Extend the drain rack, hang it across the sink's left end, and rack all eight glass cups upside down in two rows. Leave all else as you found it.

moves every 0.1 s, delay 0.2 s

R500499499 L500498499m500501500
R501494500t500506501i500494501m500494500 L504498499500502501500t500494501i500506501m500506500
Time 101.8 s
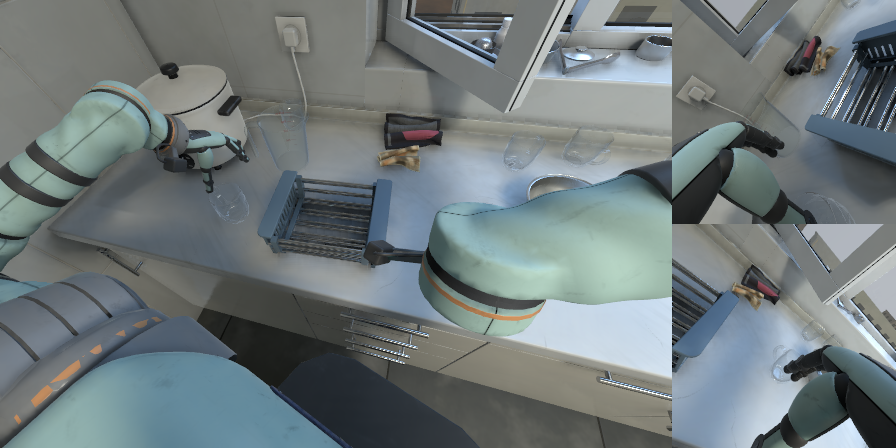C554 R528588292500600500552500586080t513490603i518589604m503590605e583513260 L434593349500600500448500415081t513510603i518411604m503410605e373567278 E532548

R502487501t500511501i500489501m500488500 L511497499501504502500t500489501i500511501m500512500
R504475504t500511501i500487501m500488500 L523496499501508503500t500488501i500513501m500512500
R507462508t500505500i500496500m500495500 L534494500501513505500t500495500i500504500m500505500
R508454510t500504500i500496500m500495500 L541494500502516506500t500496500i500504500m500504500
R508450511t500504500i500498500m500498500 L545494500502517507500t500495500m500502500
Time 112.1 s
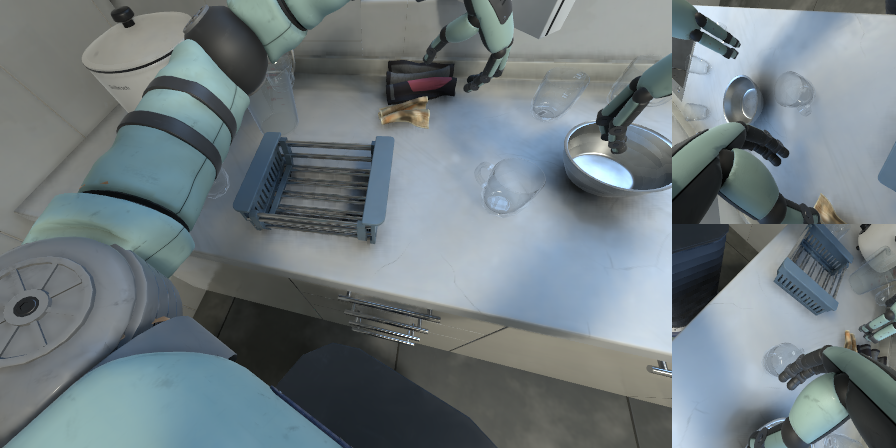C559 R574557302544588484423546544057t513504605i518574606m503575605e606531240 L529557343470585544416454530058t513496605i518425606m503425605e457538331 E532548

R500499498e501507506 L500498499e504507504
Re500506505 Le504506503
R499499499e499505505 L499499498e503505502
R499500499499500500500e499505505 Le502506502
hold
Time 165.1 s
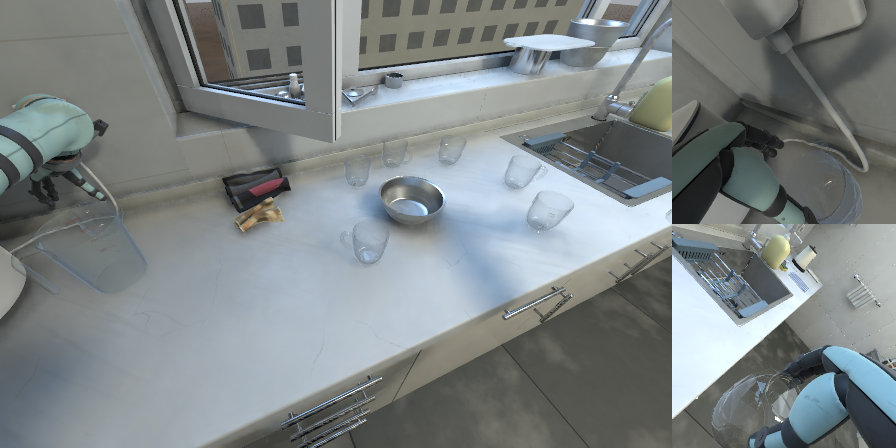C544 R647563329500600500591500541058t513504605i518576606m503575605e625532245 L358591361499600510600500507081t513510603i518410604m503410605e390548283 E500532

L499518502501499500500
L499517501t500496501i500507501m500503500
L500513500t500490501i500512501m500509500
L500508499t500491502i500514501m500512500
L500505499t500499501i500500501m500512500
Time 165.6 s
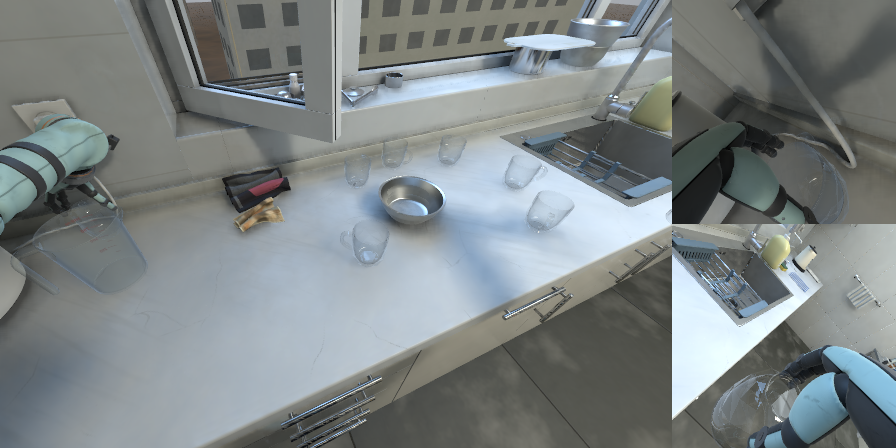C544 R647563329500600500591500541058t513504605i518576606m503575605e625532245 L358601363499599510600500509081t513510603i518412604m503411605e394553286 E500532

Lt500491504i499507501m500500501
Lt500477505i499517502m500504501
Lt500463503i499528500m500509500
Lt501463501i499527500m501512500
Li499527500
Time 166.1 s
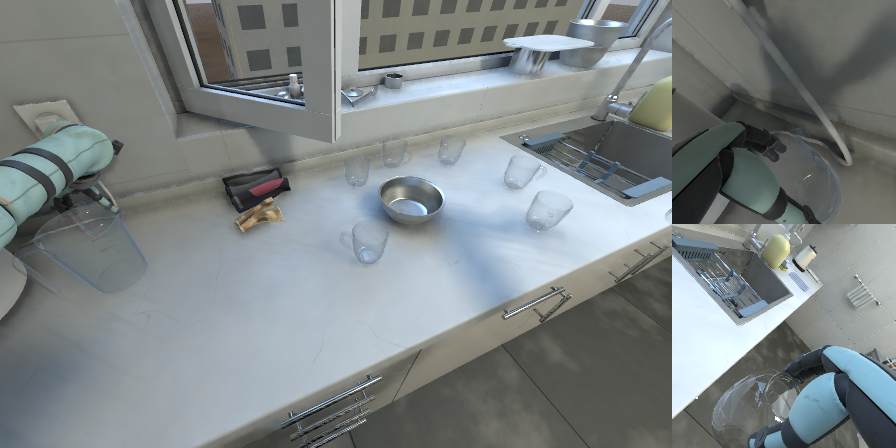C544 R647563330500600500591500541058t513504605i518576606m503575605e625532246 L357603364499599510600500509076t513506605i518418605m503418606e395554287 E500532

Li499528500m501512500
R498497499 Lt500470499m500512499
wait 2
L500498497
L500492496
L499479494500500498500
L500465492500500497500e494480494
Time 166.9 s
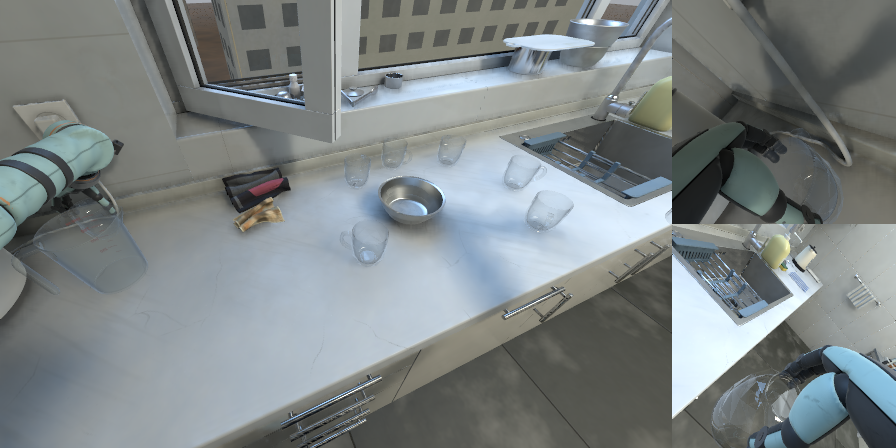C544 R647563330500600500591500541058t513504605i518576606m503575605e625532245 L357602364498599510600501509067t512499605i518420605m503420606e395554287 E500532

L500454488501501495500
L500448486501501494500
L500446486500500493500
L500447487500500492500
L505453488501501491500
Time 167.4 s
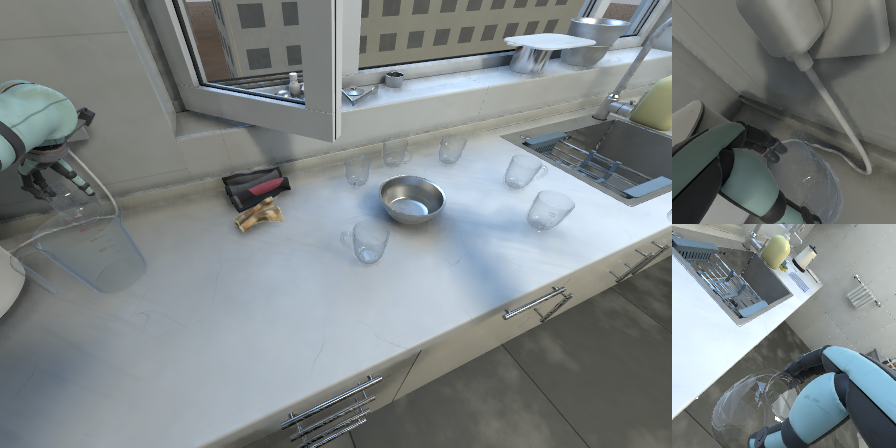C544 R647563329500600500591500541058t513504605i518576606m503575605e625532245 L358584360505599511600494508067t511500605i518420605m503420606e389544281 E500532

L511460488501501490500t503471500i500527499
L521472488501501487500
L530484489502502484500
L535492489502502483500
L537496490502501482500
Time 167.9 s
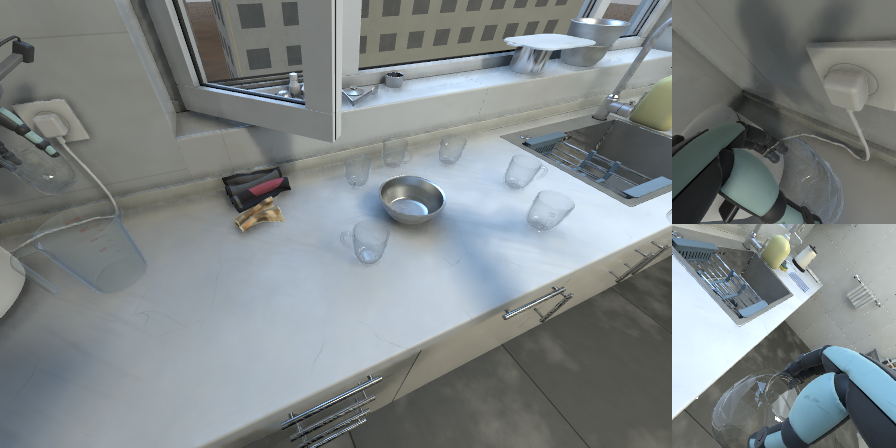C544 R647563329500600500591500541058t513504605i518576606m503575605e625532245 L363561354524596513597475506067t512500605i519420605m503420606e387534278 E500532

L539497490502502480500
L540497490502502480500
L540497490502502481500
L539498491502502481500
L539498491502502480500
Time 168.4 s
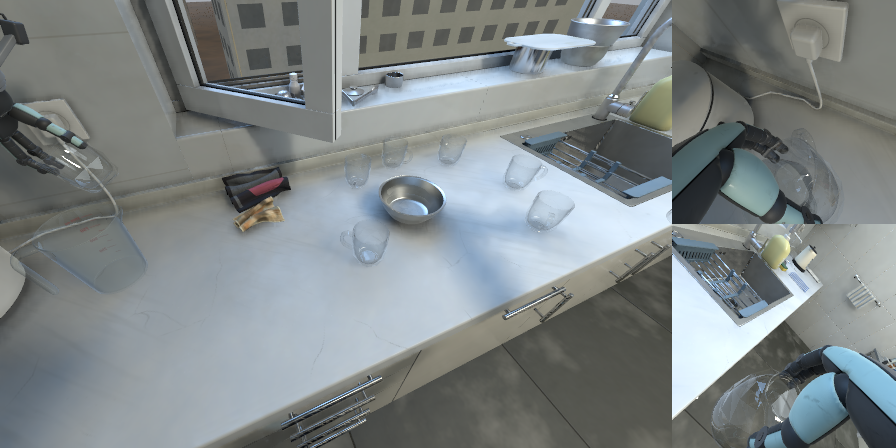C544 R647563329500600500591500541058t513504605i518576606m503575605e625532245 L385559350555582515583444501067t512500605i519421605m503420606e381533271 E500532

L539498491501502480500
L540498491501501481500
Rt502535493i499476497m500490499 L540498491502501481500
L540498490502502480500
L540499490502502480500
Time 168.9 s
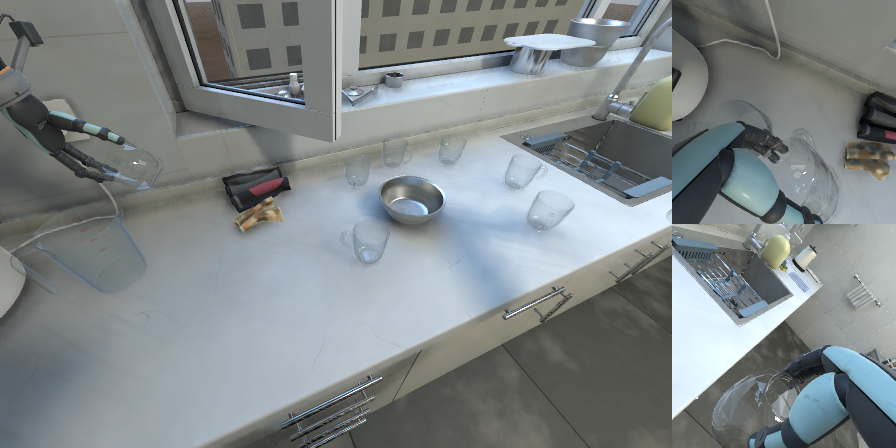C544 R647563329500600500591500541058t513504605i518576606m503575605e625532245 L408557345580558515559420497067t512500605i519421605m503420606e377535266 E500532

L540499491502502481500
L540499492502502481500t504471500i498527499m501511500
L541499491502502480500
L540499491502501480500
L540499491502501480500
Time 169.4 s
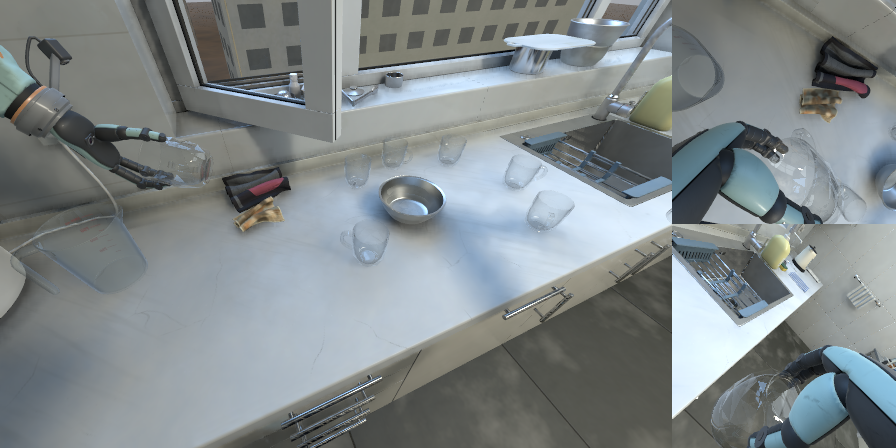C544 R647563329500600500591500541058t513505605i518576605m503575605e625532245 L430556341595526514528404491067t512500605i519420605m503420606e374540263 E500532

L541499491502502481500
L539499492502502482500
L536499492502501483500
L527499494502501486500t501471501i498527499
L517499495501501491500
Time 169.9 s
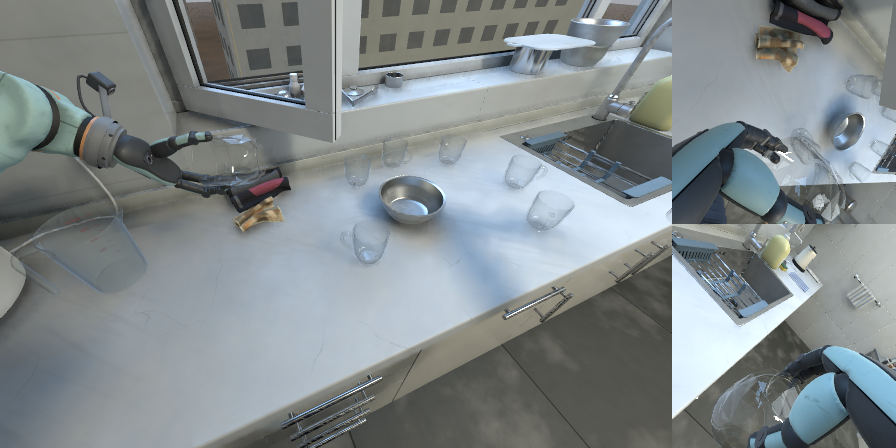C544 R647563329500600500591500541058t513505605i518576605m503575605e625532245 L453554337599492511493401487067t514500605i519421605m503421606e373549264 E500532

L508499497
L502499498500500498500
Lt500470501m501510500
hold
hold
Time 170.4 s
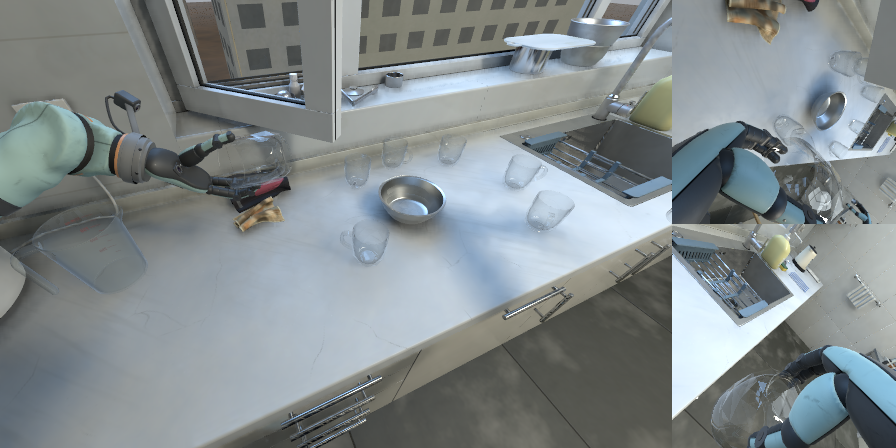C544 R647563329500600500591500541058t513505605i518576605m503575605e625532245 L461554335597478509479403486069t514502605i518420605m503420606e374554265 E500532

Rt501534494i499476498m501490499 B503494502
B507485507
B512474512
B516464515
B520456518
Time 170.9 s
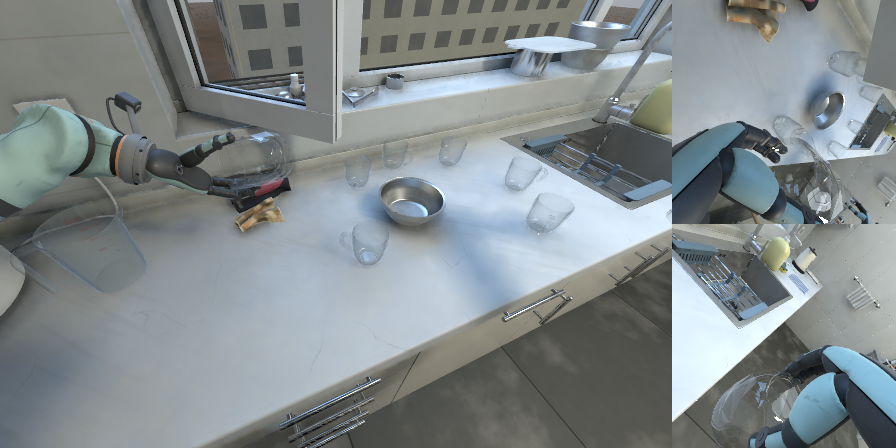C544 R647562330501600500591499541058t512504605i518576605m503575605e627532246 L462554336597477509478403486070t512502605i518420605m503420606e376555266 E500532

B524450522
L501498499t502471501 B526445524
B527442525
B528442526
B527444525
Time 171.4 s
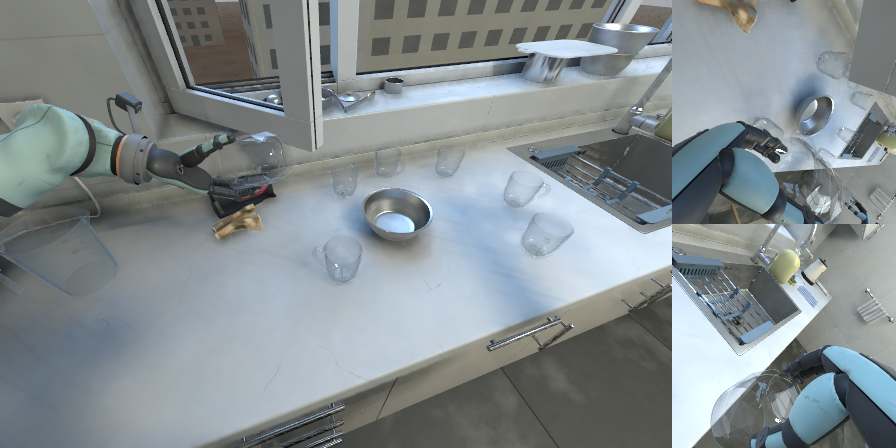C544 R647563330500600500591500541058t512505605i518576605m503575605e625532245 L461554336597478510479403486070t513502605i518420605m503420606e374555266 E500532

B525447523
B522452521
B519460518
B515468514
B510478509
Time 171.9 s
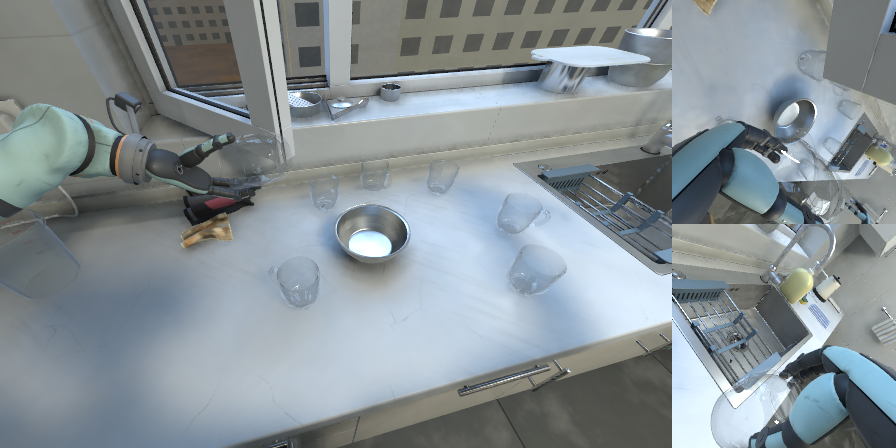C544 R646563329500600500591500541058t512505605i518576605m503575605e624532244 L461554335597478510479403486069t513502605i518420605m503420606e373555265 E500532

B505489505
B502494503
B502489504
B504478508
Rt503534494m501489499 B507466513
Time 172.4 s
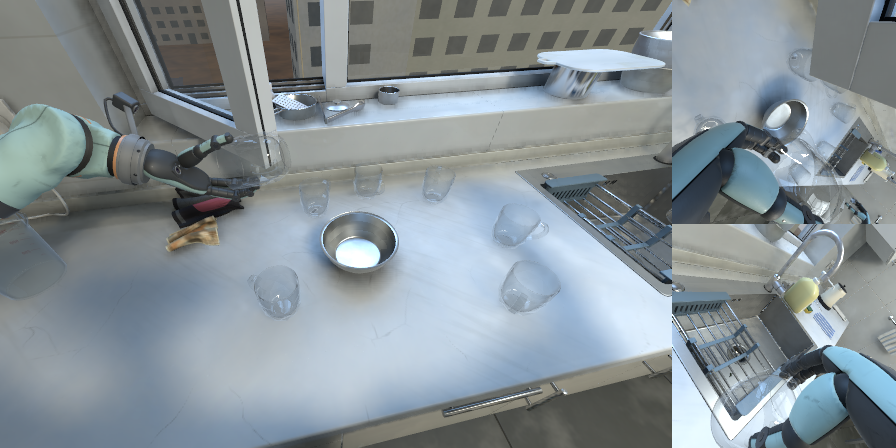C544 R646563329500600500591500541058t512505605i518576605m503575605e624532244 L461554335597478510479403486069t513502605i518420605m503420606e373555265 E500532

Lt501472501i499528499 B510456517
B512448520
B513442522
B514439523
B515437524
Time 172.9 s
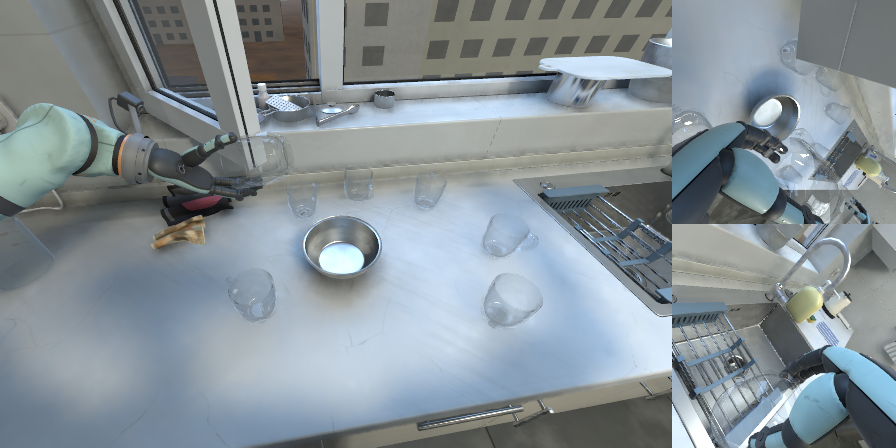C544 R647563330500600500591500541058t512505605i518576605m504575606e625532245 L462554336597478509479403486069t513502605i518420605m503420606e375555266 E500532

B514438524
B513441523
B512446520
B511453518
B509462514
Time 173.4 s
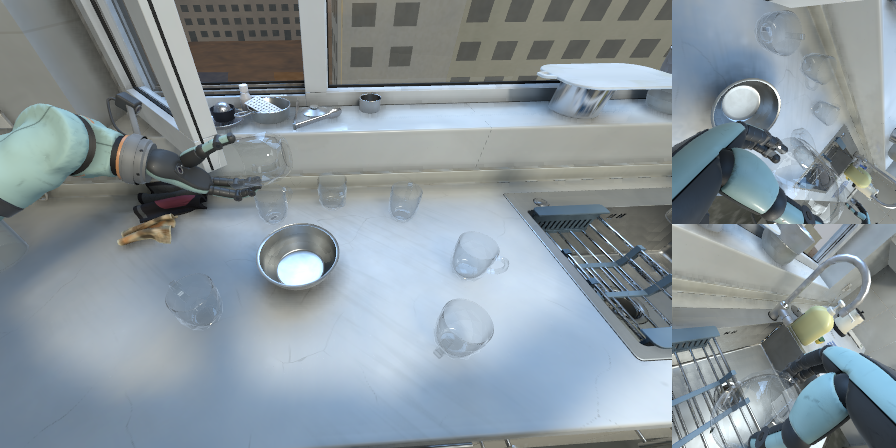C544 R647563329500600500591500541058t513504605i518576605m504575606e624532245 L461554335597478510479403486069t513502605i518420605m503420606e373555265 E500532

B506472511
B503484507
hold
hold
hold
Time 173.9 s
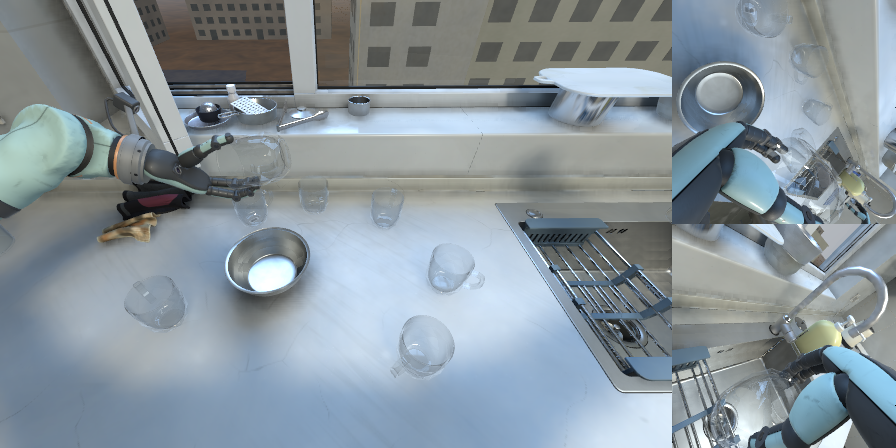C544 R646563329500600500591500541058t513505605i518576605m504575606e623532244 L460554335597478510479403486069t513502605i518420605m503420606e372555265 E500532

Rt504534494
hold
hold
hold
hold
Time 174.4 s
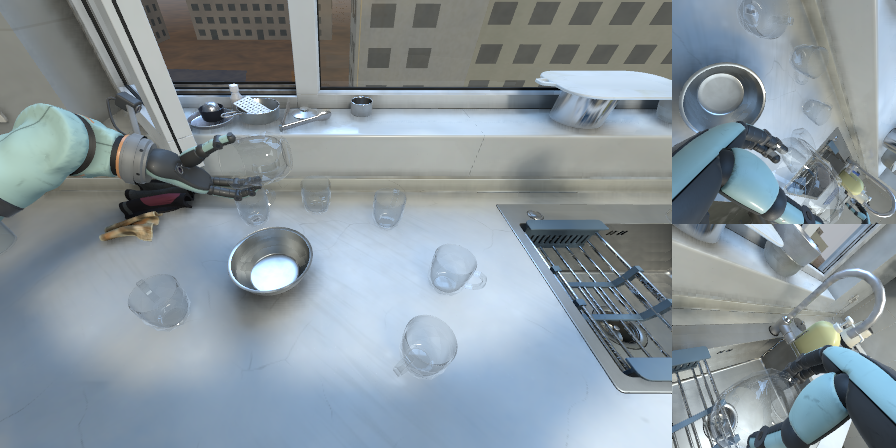C544 R647563329500600500591500541058t514504605i518576605m504575606e625532245 L461554335597478509479403486069t513502605i518420605m503420606e374555266 E500532

R498500503
R500506510
R501513519
R502518527
R501522533
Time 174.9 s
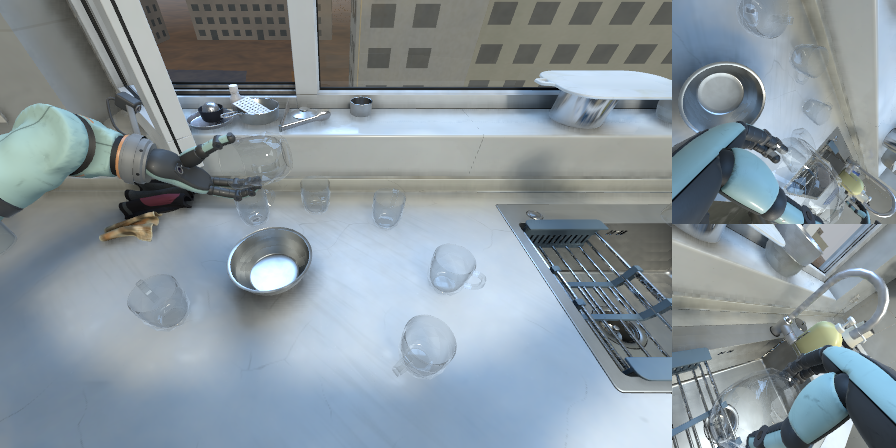C544 R647565332500600500591500541058t514504605i518576605m504575606e625533247 L461554335597478510479403486069t513502605i518420605m503420606e374555266 E500532

R501525535t501535494m500490499
R501527532
R501529526
R501530517
R500528509
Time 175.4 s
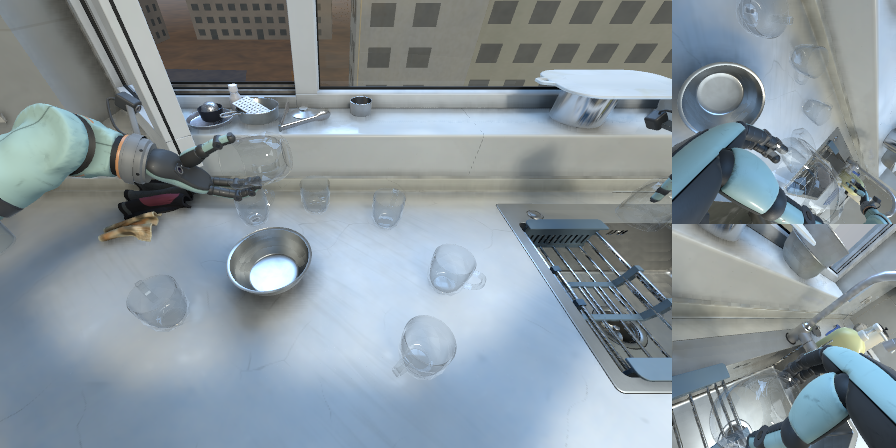C544 R648578349499600499591501541058t514504605i518576605m503575606e618542264 L461554335597478510479403486069t513502605i518420605m503420606e374555265 E500532

R499521503
R499513499
R499505498
Lt502472501i498529499m500511500
hold
